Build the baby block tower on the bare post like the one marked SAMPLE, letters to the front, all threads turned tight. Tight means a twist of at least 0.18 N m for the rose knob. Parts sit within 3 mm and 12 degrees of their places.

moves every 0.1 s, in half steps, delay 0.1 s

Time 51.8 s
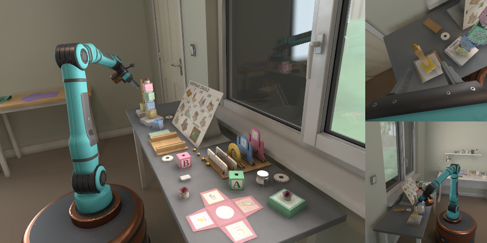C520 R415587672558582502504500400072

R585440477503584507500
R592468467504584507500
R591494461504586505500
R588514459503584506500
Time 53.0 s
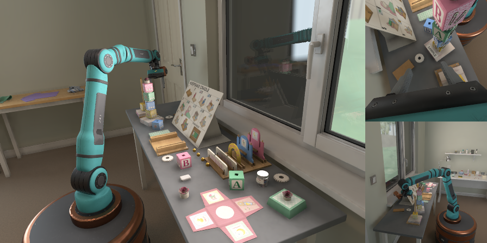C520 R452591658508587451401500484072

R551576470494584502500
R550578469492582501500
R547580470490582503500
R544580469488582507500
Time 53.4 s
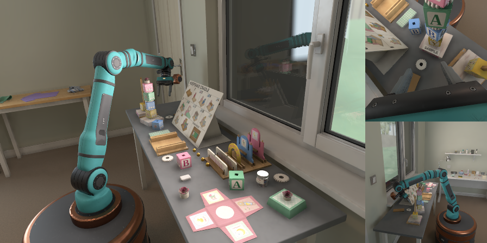C520 R461604653483585450405500532072

R539582469486580511500
R534584466484578515500
R521582466485568514500
R501582464489552512500
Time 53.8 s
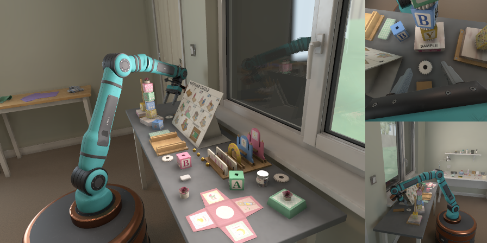C520 R468618648457580458430500571072

R486570468492534508500
R475554474496518505500
R479534481
R486516490
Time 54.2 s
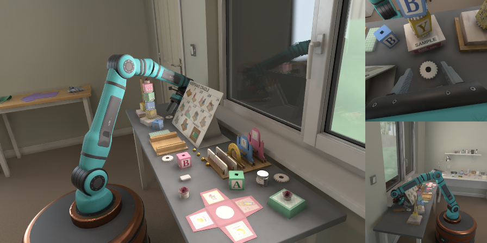C520 R467631643443574466449500586072

hold
hold
R499498498
hold
R499500498
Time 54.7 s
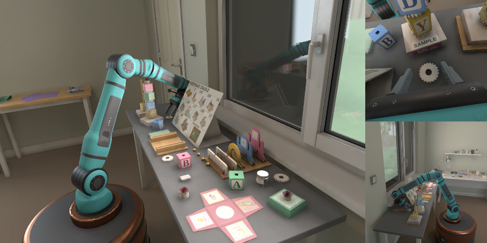C520 R465633642442574466450500586072

R498510499
R498520501
R498524501
R498522499
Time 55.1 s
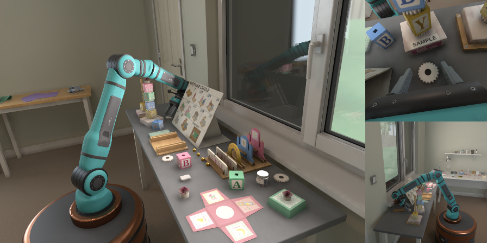C520 R465635642442574466450500586072

R499514498
hold
hold
R501498498
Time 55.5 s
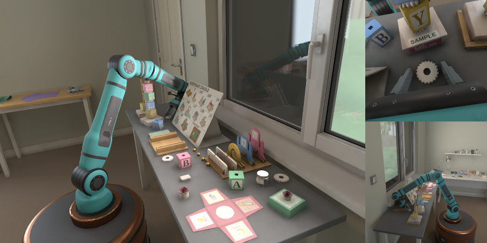C520 R465638642442574466450500586072

hold
hold
R501498498500500500472
hold
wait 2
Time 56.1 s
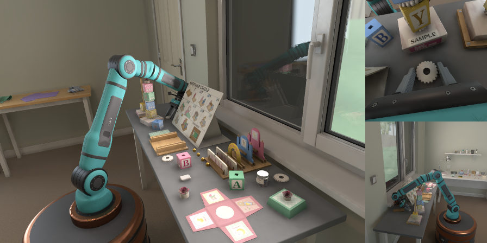C520 R465638642442574466450500586055

R499486498
R499468498
R496442499502496499500
R492418500503488497500
R483398501506472493500
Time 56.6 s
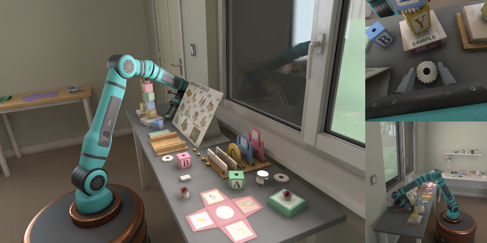C520 R465634642442574466449500586055

R472384504510454488500
R459382509513438487500
R450388512514428486500
R444396514514422489500
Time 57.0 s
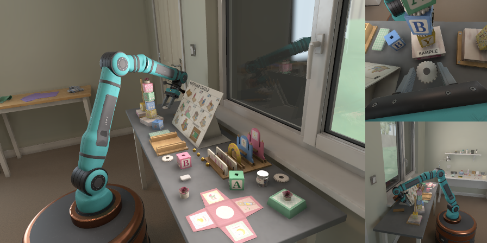C520 R461617643455579459432500573055

R441404515513420491500
R438408514512418494500
R436410513510418496500
R433410513507416499500
